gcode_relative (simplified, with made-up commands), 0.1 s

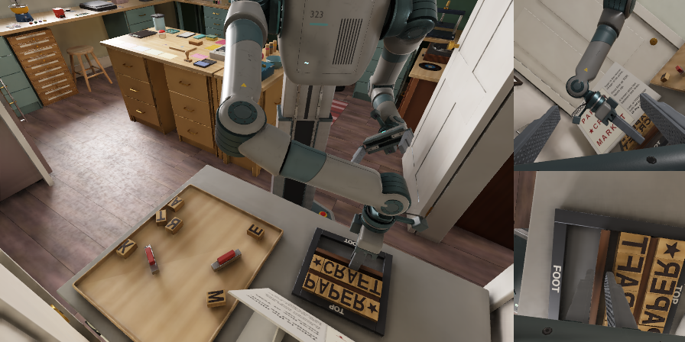R 584 55 876, 1 -1 -100, 90 -43 1, 18. L 360 129 1059, 83 -54 15, -32 -67 -67, 128. Base. Camera 968 -223 1530, -75 1 -66, 0 100 2

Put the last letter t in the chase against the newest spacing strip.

T1 G91 G1 X0.3 Y0.3 Z8.4
